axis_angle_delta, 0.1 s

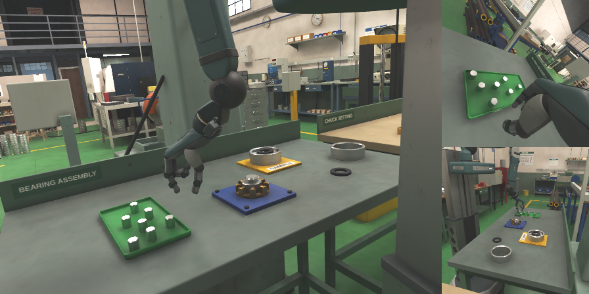R 290 352 82, -1 1 -100, 59 81 0, 17, tips 15 24 124, 16 70 125, 6 43 74. Base. Camera -348 425 318, 94 -24 -23, -27 -96 -9

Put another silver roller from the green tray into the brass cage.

position: -1.7 3.3 -1.1; rotation: -0.04 -0.11 0.99 4.9; gripper: 1.7; thumb: 0.0 0.0 0.0; index: 0.0 -0.1 0.0; middle: 0.0 0.1 0.0
base: 0.0 0.0 0.0
